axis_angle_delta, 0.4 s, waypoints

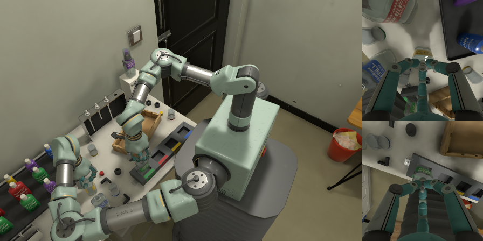R 358 116 1028, -2 0 -100, -30 -95 1, 8, tips 0 -11 147, 10 6 146, -11 7 147. L 507 293 985, 0 0 -100, 100 3 0, 16, tips 0 16 146, 13 -8 146, -14 -8 146. Base. Camera -90 533 1958, 33 -55 -77, -87 -50 -2

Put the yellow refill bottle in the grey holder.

right position: 0.4 -0.4 4.8; gripper: 1.7; thumb: 0.0 -0.5 -0.1; index: 0.4 0.2 -0.1; middle: -0.4 0.3 0.0
left position: 0.0 0.0 1.8; gripper: 0.1; thumb: 0.0 -1.0 -0.5; index: -1.3 0.7 -0.7; middle: 1.1 0.7 -0.6
base: 0.0 0.0 0.0
